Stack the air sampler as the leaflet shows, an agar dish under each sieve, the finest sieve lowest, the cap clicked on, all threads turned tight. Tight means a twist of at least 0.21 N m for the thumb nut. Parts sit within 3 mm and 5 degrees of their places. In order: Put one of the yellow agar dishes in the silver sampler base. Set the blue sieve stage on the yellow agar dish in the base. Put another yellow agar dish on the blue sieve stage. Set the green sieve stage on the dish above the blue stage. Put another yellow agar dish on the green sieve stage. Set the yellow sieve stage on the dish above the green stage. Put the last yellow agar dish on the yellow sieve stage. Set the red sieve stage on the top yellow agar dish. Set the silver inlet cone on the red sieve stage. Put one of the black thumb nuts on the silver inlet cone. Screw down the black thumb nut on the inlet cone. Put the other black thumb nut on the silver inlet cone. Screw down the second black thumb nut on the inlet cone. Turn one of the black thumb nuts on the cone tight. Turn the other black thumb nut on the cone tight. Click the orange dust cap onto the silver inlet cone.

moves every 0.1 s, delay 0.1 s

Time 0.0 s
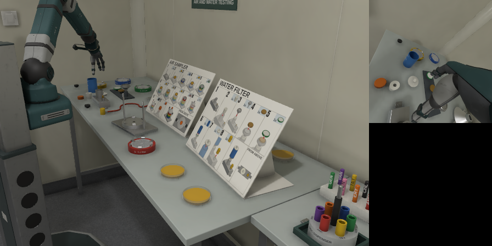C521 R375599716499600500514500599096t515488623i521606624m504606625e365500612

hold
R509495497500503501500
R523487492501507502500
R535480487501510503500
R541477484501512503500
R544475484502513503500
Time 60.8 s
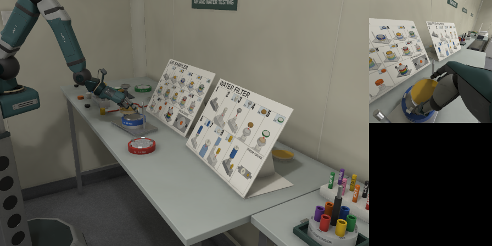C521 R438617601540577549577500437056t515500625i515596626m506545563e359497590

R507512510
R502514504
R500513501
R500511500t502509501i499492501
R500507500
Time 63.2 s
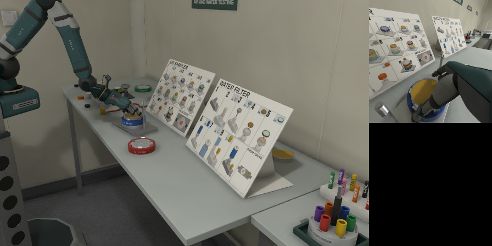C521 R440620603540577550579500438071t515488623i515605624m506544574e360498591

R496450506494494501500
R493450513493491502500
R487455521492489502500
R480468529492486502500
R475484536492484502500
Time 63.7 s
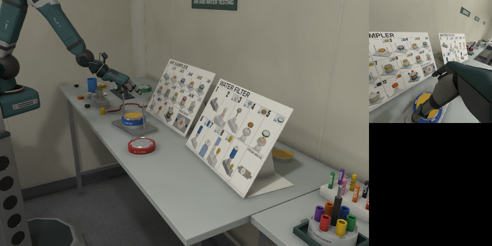C521 R435595609531583546587495450071t515488623i515605624m506544574e335486592

R474499540492483502500
R477508542493483501500
R487513544493483501500
R499514547493482501500
R509514550493482500500
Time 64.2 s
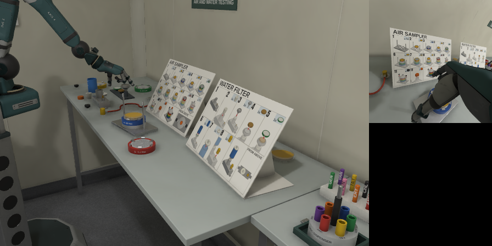C521 R425597629516590540598492480071t515488623i515605624m506544574e334486596

R514513552493483500500
R517512553493484500500
R520511552492484499500
R521511552492484499500
R521510552493485499500
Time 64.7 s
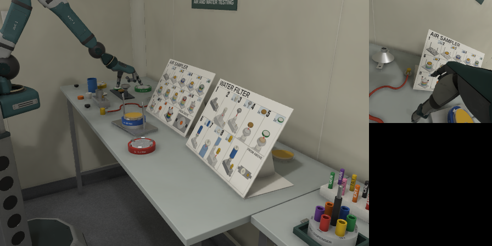C521 R433603655505596529599491511071t515488623i515605624m506544574e349494608

R520509552493485498500
R519509552493485498500
R519509552493486498500
R519509553493486498500
R518509553493486498500
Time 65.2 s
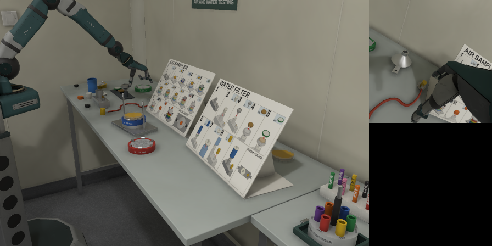C521 R443607681501599516592493538071t515488623i515605624m506544574e360506622

R517509552494486497500
R514508549495487497500
R512508544495489498500
R510507538496490498500
R507506531497492498500
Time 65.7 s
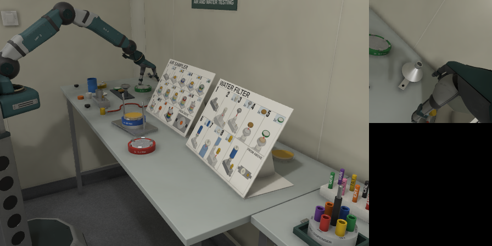C521 R451611705502600504580496559071t515488623i515605624m506544574e368522635

R504503518
R501501507500498499500
hold
hold
B501500501
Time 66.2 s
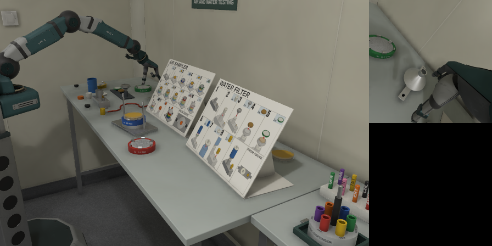C521 R453612711503600502576496564071t515488623i515605624m506544574e369526637

B508500511
B521501528
B534501545
R500502503 B541502553
R500501501 B541502554
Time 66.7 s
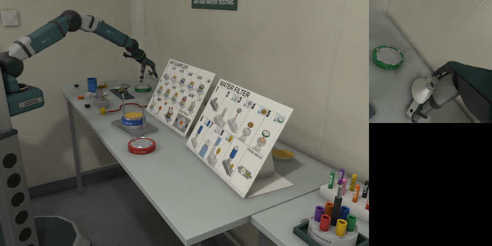C521 R444612734503600503570496571071t515488623i515605624m506544574e367526655

B534501546
B522501528
hold
R501498497
hold
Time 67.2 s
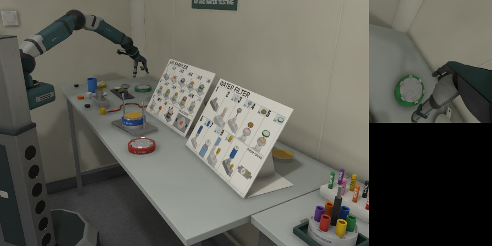C521 R432613760503600503562496579071t515488623i515605624m506544574e365526669

hold
hold
hold
R500511499
R499523500
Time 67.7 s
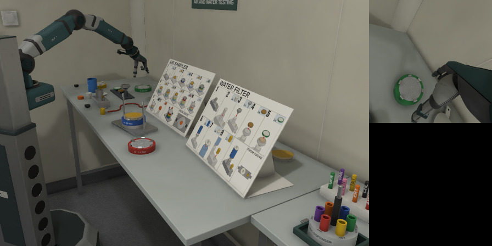C521 R432612759503600503562496579071t515488623i515605624m506544574e365527670

R499529501
R499526501
R499523500
R499519500
R500511500
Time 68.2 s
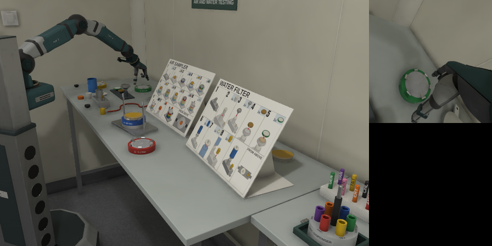C521 R431626759503600503562496579071t515488623i515605624m506544574e367534672

R500503500
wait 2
Ri500501500
Rt500497499i501505498m500501505
Rt499489495i503513494m499510523
Rt499482490i504519489m497545540
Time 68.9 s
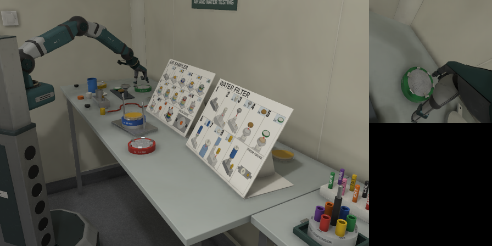C521 R431628760503600503562496579074t515487623i516607623m506544578e367534672

Rt501480486i505520487m498577529
Rt503486488i503515487m499574507
Rt502493492i502508491
Rt498497497
Rt498499499
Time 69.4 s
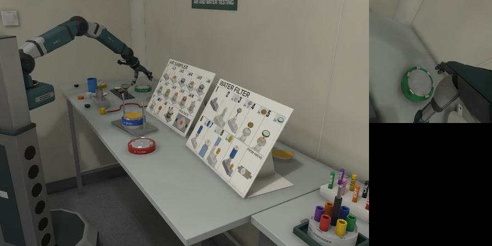C521 R431628760503600503562496579096t517464607i521629608m504628609e367534672

R500501502t499504504i500496503m500497504
R498504513500498500500t500504502m500499501
R496508523500497500500t500503502i500495504m500497503
R497514519t500502502i500499501m500499501
R499519509t500507505i500495503m500497502
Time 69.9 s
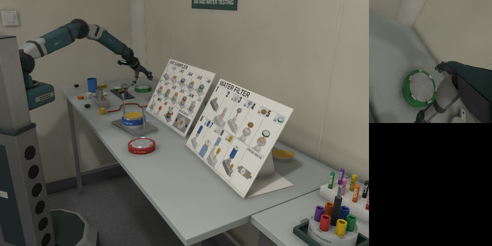C521 R430630766503600503560496580096t515467609i521625611m504627611e367541676

R499518503t500502502i500499500m500499501
R499516501t500505502i500494503m500497501
R500509500t500497499i500501500m500499502
R500503500t500500501i500501500m500499500
Rt500506504i500497502m500497501
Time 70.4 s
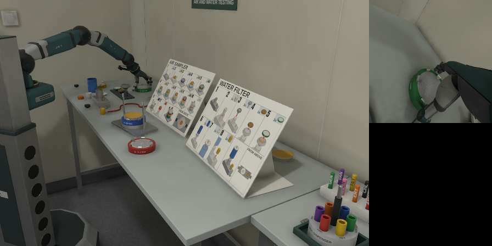C521 R430638767502600503560496580096t515471613i521622613m504625613e368546677

Rt500500501i500497503m500496504
Rt500502501i500497503m500497503
Rt500501501i500497503m500497504
Ri500495503m500495503
Rt500502502i500494504m500495504
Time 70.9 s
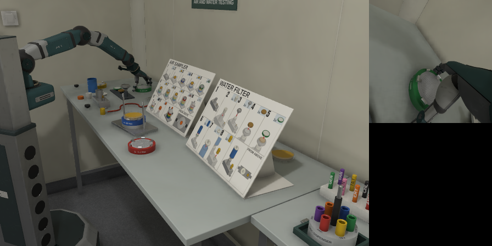C521 R430638767502600503560496580096t515475616i521618617m504620617e368546677

Rt500503501i500495503m500495503
Rt500503501i500501499m500495503
Rt500503501m500495503
Rt500503502i500502499m500496503
Rt500503502m500501500
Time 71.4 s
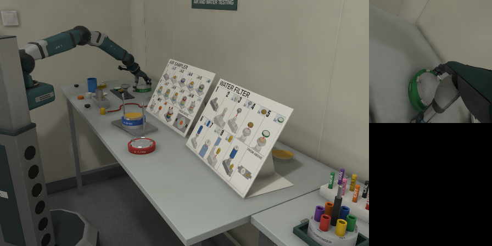C521 R430638767503600503560496580096t515479618i521616618m504613622e368546677

Rt500503502
hold
Rt500504502i500500499
Rt500504502
Rt500504502
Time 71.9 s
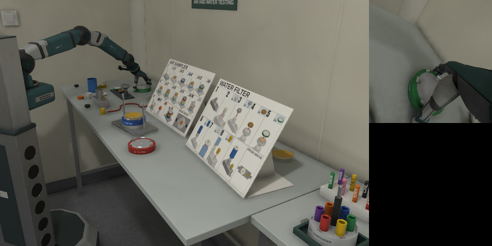C521 R430638767502600503560496580096t515484621i521616617m504614622e368546677

Rt500503502i500502500
Rt500503501i500502499
Rt500505501
Rt500505502i500496502m500497501
Rt500513503i500490504m500494501
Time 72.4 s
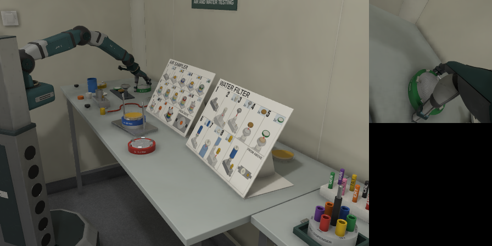C521 R430638767502600503560496580096t515489623i521617617m504614622e368546677

Rt501523504i500485506m500490502
Rt501528504i500485505m500489502
Rt501525503m500489502
Rt500524503i499486504
Rm501488502
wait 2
R500498500
R500496500
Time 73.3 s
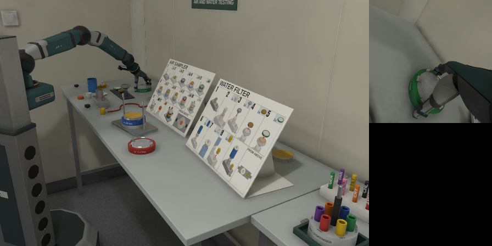C521 R430638767503600503560496580096t515494625i521613619m504613622e368546677

R500494500
R500492500
R500490499
R500488499
R500486499
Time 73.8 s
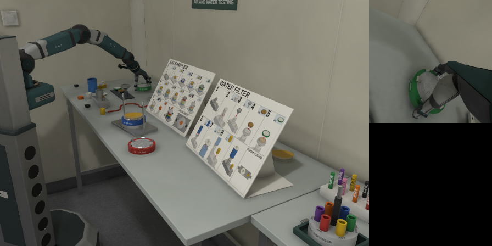C521 R430634767503600503560496580096t515494625i522613619m504613622e367543676

R500483499
R501475498
R502465495
R504457488500501500500
R505453481500502500500
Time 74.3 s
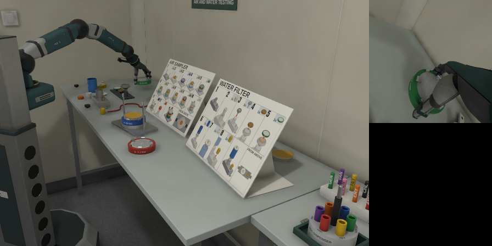C521 R430621765503600503560496580096t515494625i522613619m504613622e365533673

R507454473500503500500t499523502m502487502
R509458466500504500500
R509464460499505501500
R509470456499506501500
R508476452500506500500
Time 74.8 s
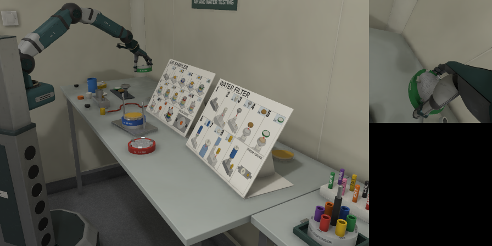C521 R434599749503600503565496575096t515494624i522612619m505612622e362513660

R508481449500507500500
R506485446499507501500
R505489446499507501500
R503492446499507500500
R501494445499507500500
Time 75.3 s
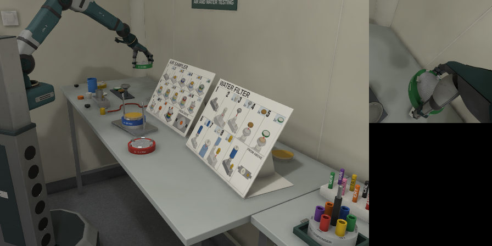C521 R437591722503600503575495567096t515494624i522612619m505613622e356499644

R499497444499507500500
R497499444499508500500
R496500444499508501500
R495500444499508501500
R494500444499509500500
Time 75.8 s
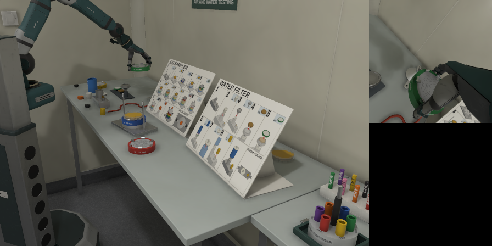C521 R435590693504600502583496556096t515494624i522612619m505613622e348491630

R494500444500509500500t501523503i497487504
R493500444499510500500
R493500444499510501500
R494500444499511501500
R495499444499511500500
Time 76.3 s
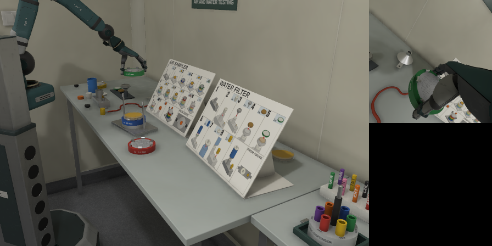C521 R431590665504600502591496540096t515493624i521613619m504612622e338486619

R495499443499511500500
R496500443499512500500
R499500442499513500500
R502500442499514500500
R505500442499514500500
